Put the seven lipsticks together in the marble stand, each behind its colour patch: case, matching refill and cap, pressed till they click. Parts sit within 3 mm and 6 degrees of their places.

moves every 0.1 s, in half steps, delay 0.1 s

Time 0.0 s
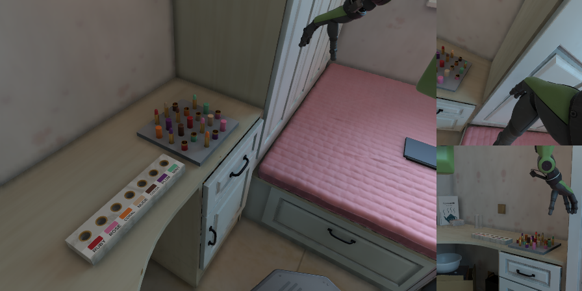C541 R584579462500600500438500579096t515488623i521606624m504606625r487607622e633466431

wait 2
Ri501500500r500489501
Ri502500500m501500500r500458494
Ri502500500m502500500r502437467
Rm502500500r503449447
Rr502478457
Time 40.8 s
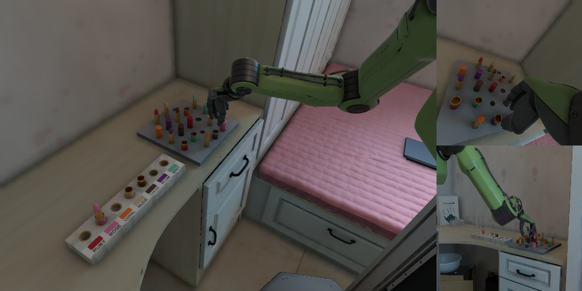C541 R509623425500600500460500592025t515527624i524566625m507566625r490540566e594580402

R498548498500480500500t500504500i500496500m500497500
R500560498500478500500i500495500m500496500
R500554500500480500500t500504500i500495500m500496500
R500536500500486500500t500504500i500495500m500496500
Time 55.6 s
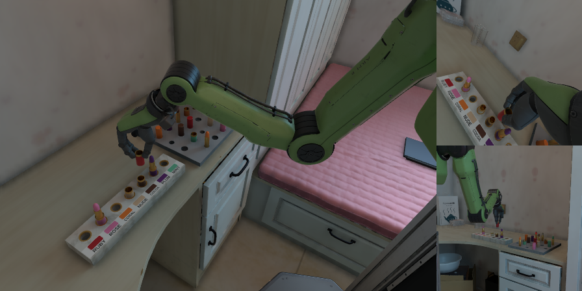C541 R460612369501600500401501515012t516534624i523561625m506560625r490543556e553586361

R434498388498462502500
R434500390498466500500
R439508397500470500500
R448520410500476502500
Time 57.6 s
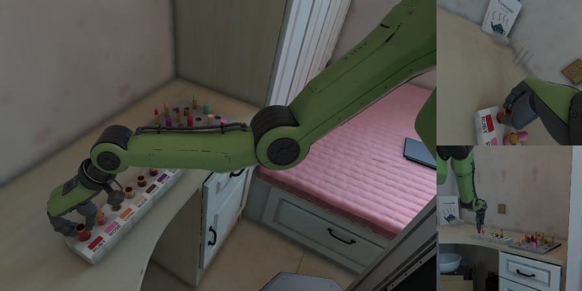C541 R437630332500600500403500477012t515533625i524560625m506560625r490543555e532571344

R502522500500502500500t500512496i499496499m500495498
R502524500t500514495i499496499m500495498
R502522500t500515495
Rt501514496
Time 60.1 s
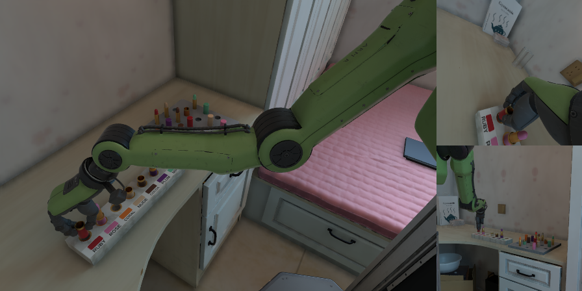C541 R438629332500600500403500477012t515534624i524561626m506560625r490543555e534572343

R502510502
R500512500t501509498m500496499
R498514500
R498514500
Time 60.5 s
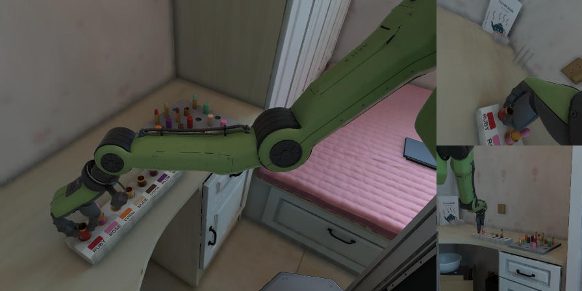C541 R438631332500600500403500477012t515533624i523561625m506560625r490543555e533572344

R502518498i499495498
R504520498t502510497m500494497
Rt502512496i499494498
R504516496t503513496m500493497
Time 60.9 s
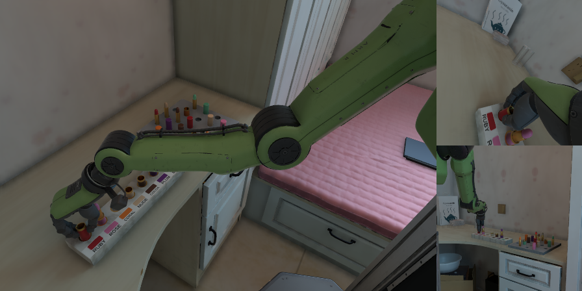C541 R438632333499600500403499478012t514533624i523560625m506560625r490543555e533572344

hold
hold
R504504496
R504494496
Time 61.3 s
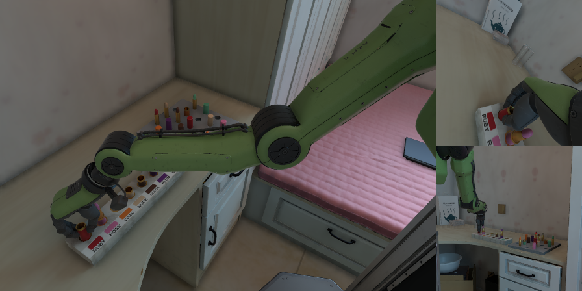C541 R437633333499600500403499478011t515533624i523560625m506560625r490543555e532572344

R503482494
R500474496500498498500
R500476498500498500500t500509498i499495499m500496499
hold
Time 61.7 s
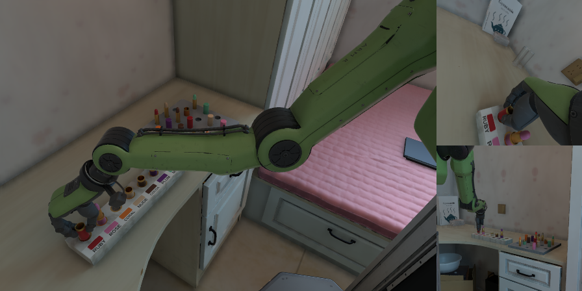C541 R438630332500600500403500477012t516533624i524561625m506560625r490543555e533572343

hold
hold
R500504504500502500500
R499508506
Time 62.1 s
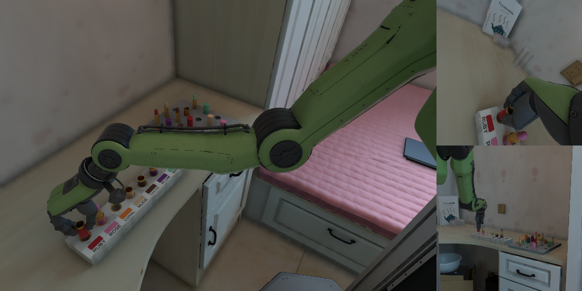C541 R438628332500600500403500476012t515533625i524561626m506560626r490543555e533572343

R499508506500502500500
R500506502
R500508502
R500512500
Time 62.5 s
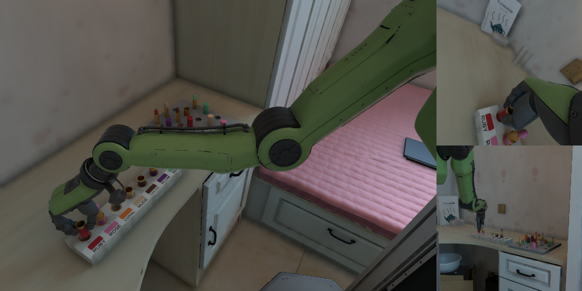C541 R438630333500600500403500478012t515533625i524561626m506560626r490543555e533572344

R500516498
R500518496
R500516498
R502518498t501511497m500495498
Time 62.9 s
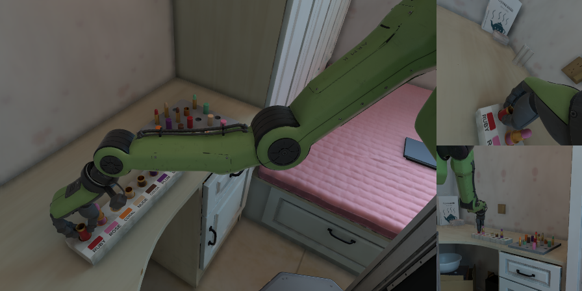C541 R438632332500600500402500478012t515533625i523560626m506560626r490543555e533572344

Rt502512496i499495498m500494497
Rt503513496i499494498m500493497
R505514494
hold
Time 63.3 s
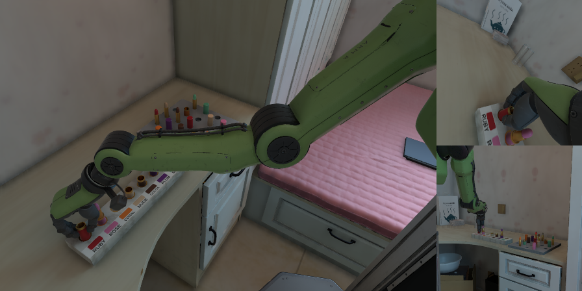C541 R437633333499600500402499478012t514533624i523560625m506560625r490543555e532571344

R505512494
R505504494
R505494494
R503482494500498498500
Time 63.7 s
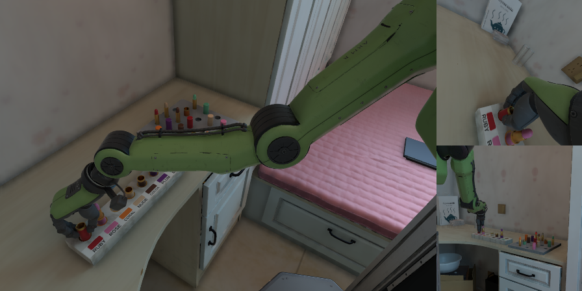C541 R437632332499600500402499478012t515533624i523560625m506560625r490543555e532572344

R502472496
R500476498500498500500t501510497i500496499m500496499
R502490500
hold
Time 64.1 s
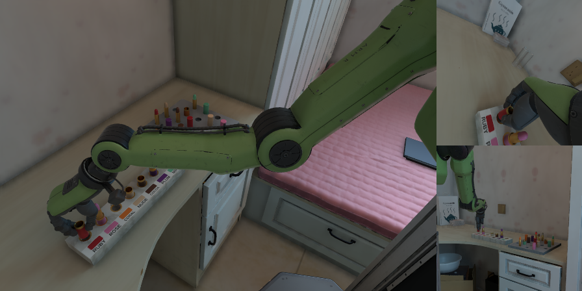C541 R438628332500600500403500477012t516533624i524560625m506560625r490543555e533572343

hold
hold
hold
R500504504500502500500
R499508508
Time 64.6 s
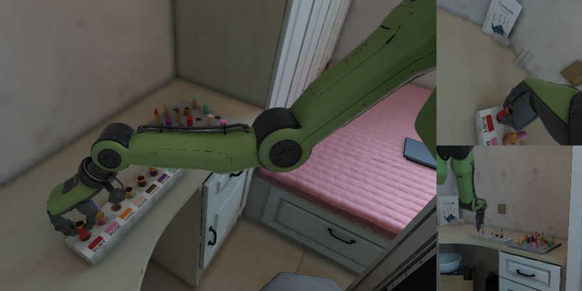C541 R438628332500600500403500476012t516533624i524561626m506560626r490543555e533572343

R499510508500502500500
R500508504
R500508500
R500512498
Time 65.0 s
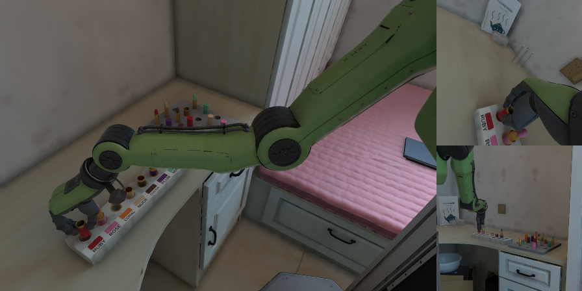C541 R438630333500600500402500478012t516533624i524561626m506560626r490543555e533572344

R500516498
R500516498
R500514498
R502516496
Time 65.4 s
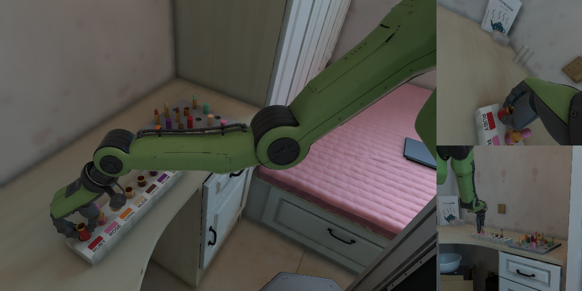C541 R438632333500600500402500478012t516533624i524561626m506560626r490543555e532572344

R502516496i499495498m499494497
Rt501511497i498494498
Rt502513496m500493497
hold
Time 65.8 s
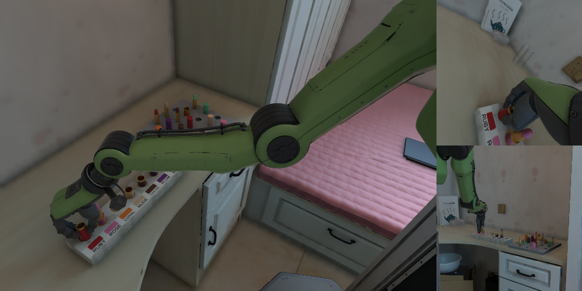C541 R437633333499600500402499478012t515533624i524560625m506560625r490543555e532571344

hold
R504504496
R504494496
R503480494
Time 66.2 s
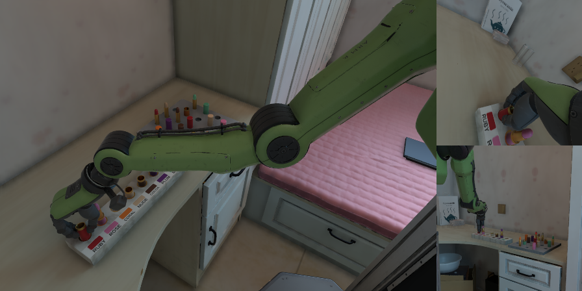C541 R437633333500600500402500478012t515533624i524560625m506560625r490543555e532571344

R503470494500498500500
R502476496t500511497i499495498m500495498
R502490500t500509498i500496499m500496499
hold
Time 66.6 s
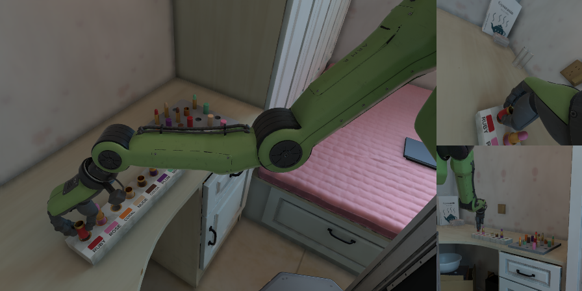C541 R438628332500600500403500477012t516533624i524560625m506560625r490543555e533572343

hold
Rm499495498
hold
R500500500504496502500
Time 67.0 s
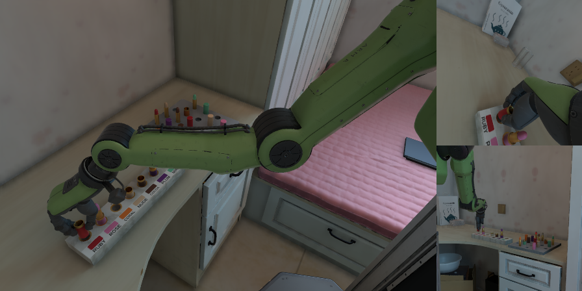C541 R438628332500600500403500477012t516533625i524561626m506560626r490543555e533572343

R500504500508490505500
R500506498511484509500
R500506498515480512500
R502506498515480512500
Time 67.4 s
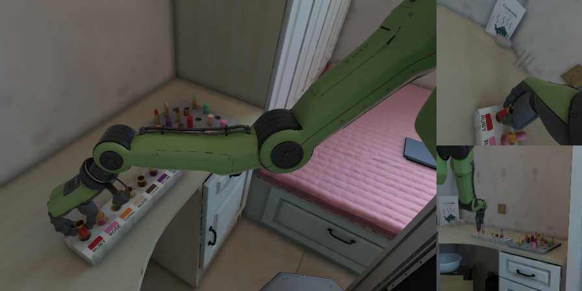C541 R438629332497600504404498471012t516533625i524561626m505560626r490543555e534573343

R502506498513484511500
R500506498509490509500
hold
hold
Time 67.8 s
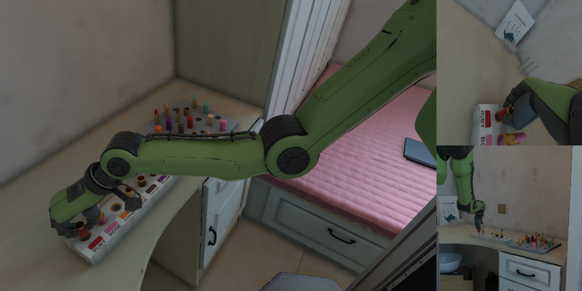C541 R438630332488598512409494460012t516533625i524561626m505560626r490543555e537575342

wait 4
R502500502
hold
hold
hold
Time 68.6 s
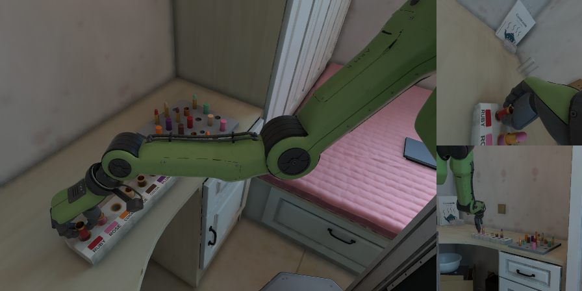C541 R438630332487598513409494459012t516533625i524561626m505560626r490543555e537575342

R500504500
R500508500
R500510500
R500510500
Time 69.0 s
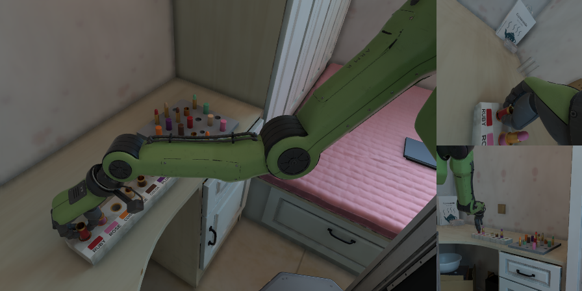C541 R438631332487598513409494459012t516533625i524561626m505560626r490543555e537575342

R500512500
R500514500
R500512498t499509497i498495498
R500510498
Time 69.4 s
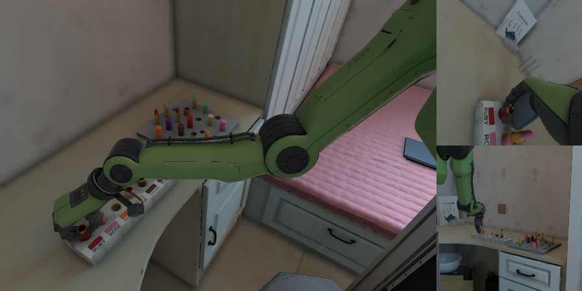C541 R438634332487598513409494459012t516533625i524561626m505560626r490543555e537575342

R500506498
hold
hold
R500500500t501507498i500497499m501496498
R500498500t500502500i500499500m500499500
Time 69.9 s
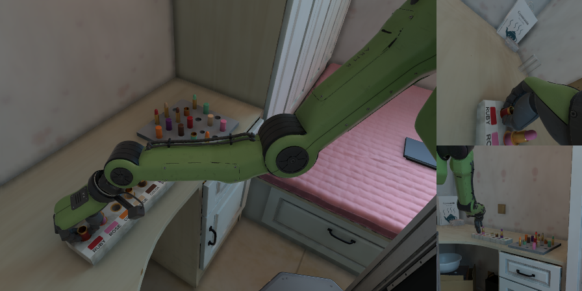C541 R438635332487598513409494460012t514533624i523560625m505560626r490543555e536575342

Rt500499500i500501500m500501500
R500494500t500498500i500502500m499502500
R500476500t500497500i500503500m500503500
R500454502496502498500t500496500i500504500m500504500
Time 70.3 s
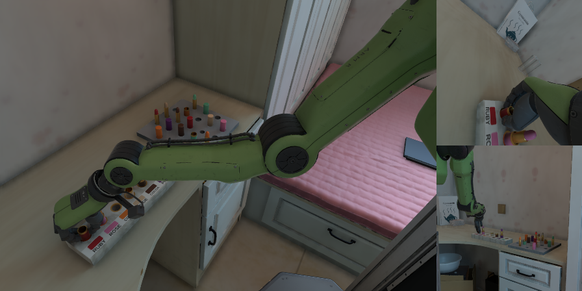C541 R438634332487598513409494459015t515531625i524562625m506561626r490543555e536575342

R501430512487514491500i500504500m500505500r500498504
R503420528480528484500m500503500r500499505
R508436559480538484500m501502500r500500506
R514466588485542488500t501501500i500499500m501498500r500499506
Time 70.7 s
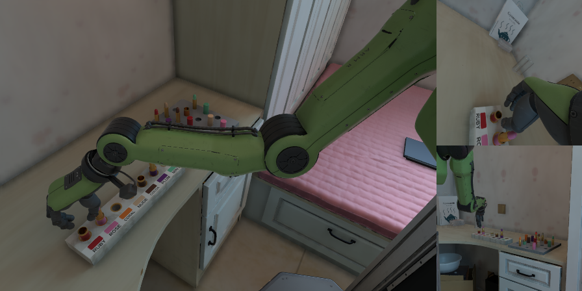C541 R438622334494600506405496469024t514527625i524566625m505566626r490542559e536575343

R522488613493542493500
R527498624498540498500r500498504
R528500630500540500500t500501500i500499500
R526500630500540500500r500500501
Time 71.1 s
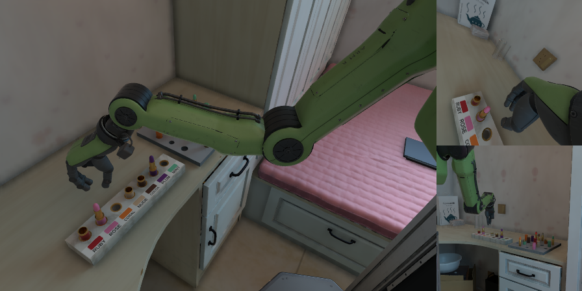C541 R442617355500600500400500498022t515528625i524565625m506565626r490540565e539578353

R526500630500540500500
R526500630500540500500
R528500630502540500500
R528500632502540500500
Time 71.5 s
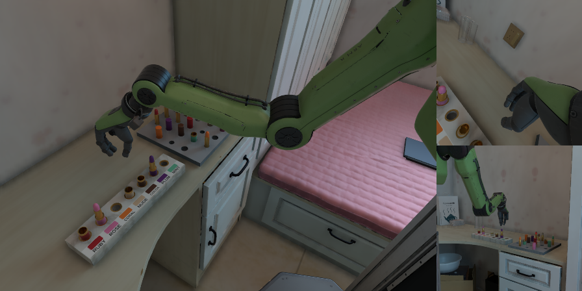C541 R448617381500600499404500527021t515529625i524565625m506565626r490540566e543580367

R528500632500540498500
R528498630500540498500
R528498630500540500500
R528502630502540500500
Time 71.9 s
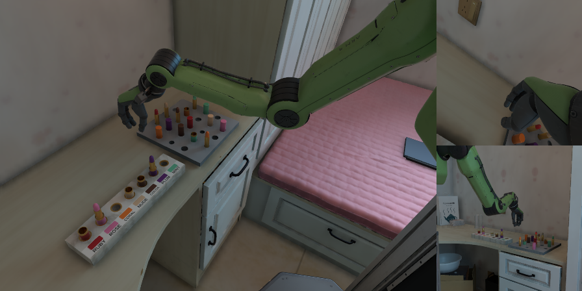C541 R453617408500600500416501554021t515529625i524565625m506565626r490540566e546577382

R528506626502536500500
R525514615502532500500
R521524583502520500500
R513530550502510500500
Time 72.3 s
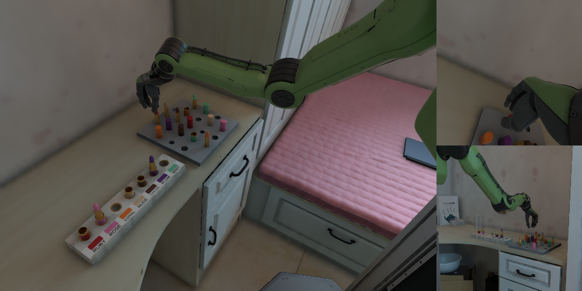C541 R458619433500600500432500574021t515529625i524565625m506565626r490540566e545571393

R508522519
hold
hold
R500500502500500500500
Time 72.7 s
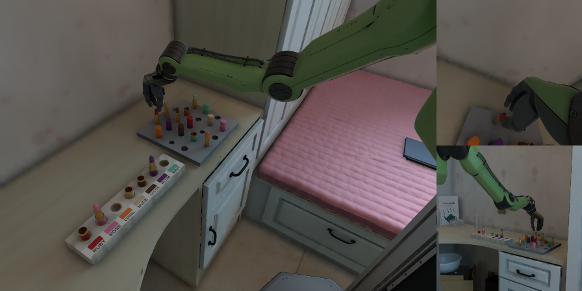C541 R459623440500600500436500577021t515529625i524565625m506565626r490540566e545569395

R500500500
R500502500
R500516498500498500500
R498534498500494500500t500505500i500496500m500495500
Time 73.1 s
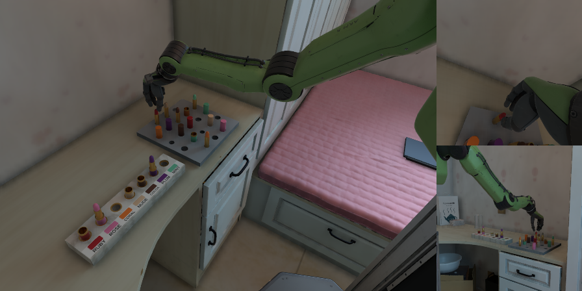C541 R459623440500600500436500577021t515529625i524565625m506565626r490540566e545569395

R496542498500494500500m500494500
R498542500500494500500t500505500i500495500m500494499
R500528500t500505500i500495500m500494499
R500512498t500501500i500495500m500499500
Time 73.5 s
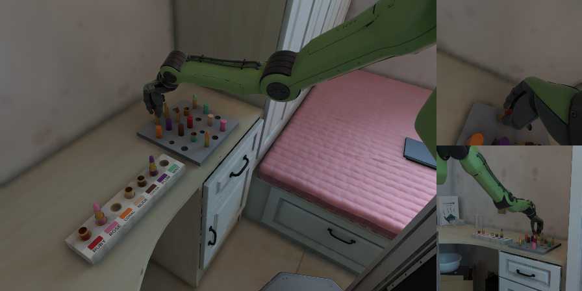C541 R459631440500600500433500574011t515533625i524561625m506559626r490540566e543569394

Rt500501500i500499500
Rt500506498i499499499m500498499
Rt501511497i499498499m500496498r500500497
Rt501509497i499497499
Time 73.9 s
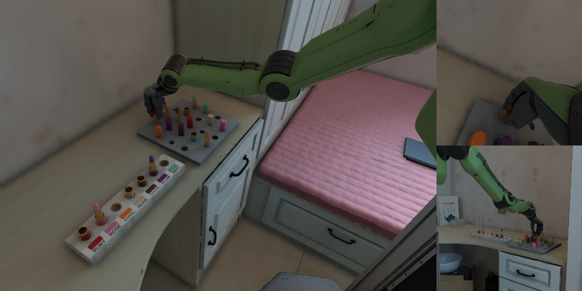C541 R459632440500600500432500574009t515534625i524559626m506558626r490540566e542569394

R500496500i499495498m499496498r500500497
R500478500500502500500r500500497
R500454498500504500500
R498424486500504500500i499496499r500500497
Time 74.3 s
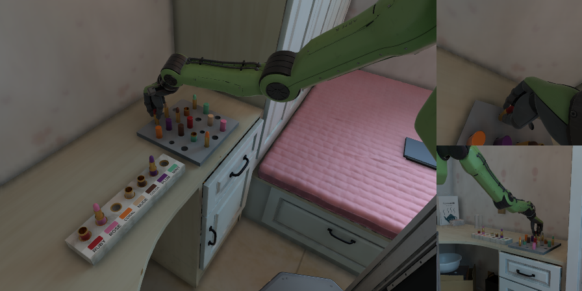C541 R459631440500600500433500574007t515535624i524559625m506557625r490540562e543569394

R494408467
R487414438500492500500t501509498r500501497
R482440409500480500500t501510497i499495498m500496498
R476470387498470498500t501511497i499494498m500495498r500501498
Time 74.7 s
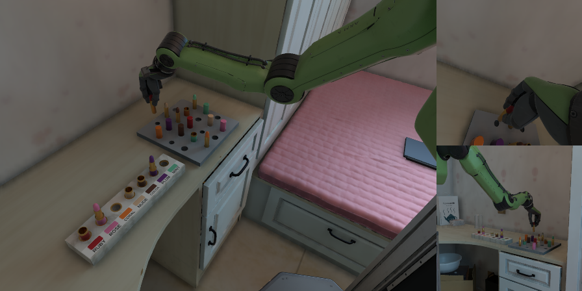C541 R458614433500600500433499574007t515536624i523559625m506557625r490541559e546571394

R472488374498462498500r500501498
R470498368500458500500t500509497
R470500368500458500500t500508498i500495499m500496499r500501499
R472500370500458500500t500509497
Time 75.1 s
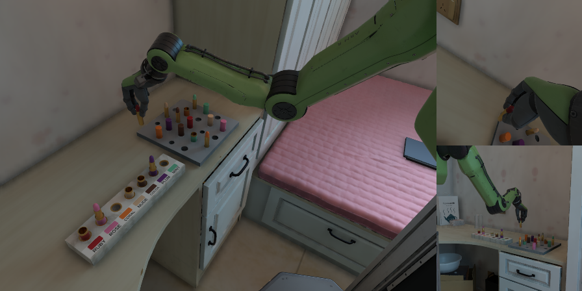C541 R453610409500600500416500555007t515536624i523559625m506557625r490542556e545576383

R470500368498458500500t500507498
R471500366498458500500
R471498366498458500500m500496498
R472500368500458500500
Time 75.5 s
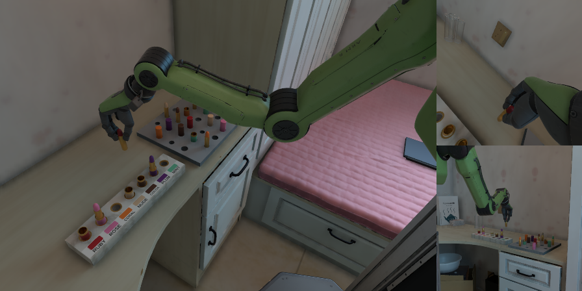C541 R447610382500600500404500527007t515536624i524558626m506557625r490543556e542579368

R472500368500458500500
R473502366500460500500
R472502368498460502500
R475516377500464500500
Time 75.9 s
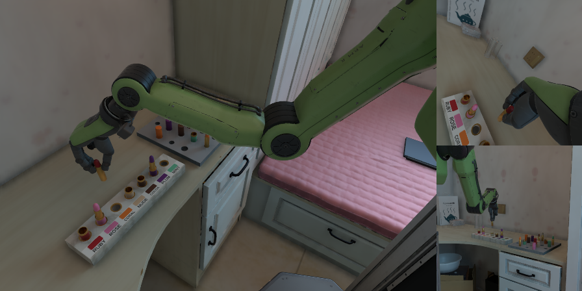C541 R442611355501600500400501497007t515536624i524558626m506557625r490543556e537576353

R478530391500470500500t501509497m500496498
R486540426498482500500i498495498
R494540459498492502500t501511497m500495498
R500528486i498494498
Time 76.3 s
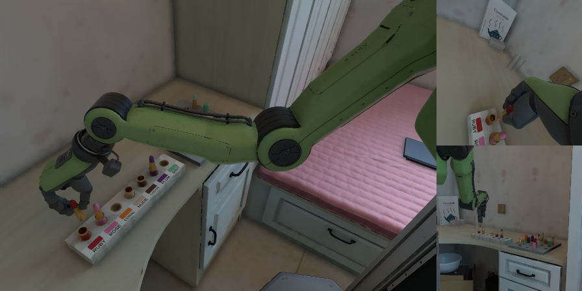C541 R438616334501600500403501476007t515536624i524558625m506557625r490543556e533572343

Rt501507498i499496499m500496499
R500500500500500500500m500496498
hold
R500500500
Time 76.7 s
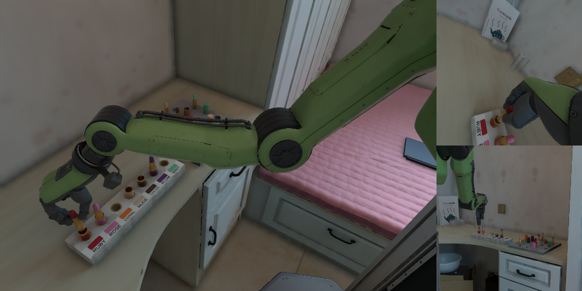C541 R438619332500600500403500475007t515535624i523559626m506557625r490543556e533572343

R500504498
R500508498
R500512498
R500512500
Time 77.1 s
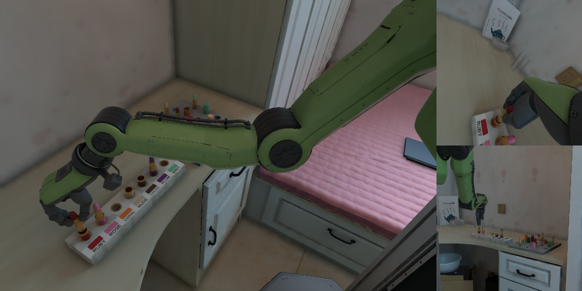C541 R437620332500600500403500475007t515535624i523559626m506557625r490543556e533572342

R502514500
R502512500
hold
R500502502
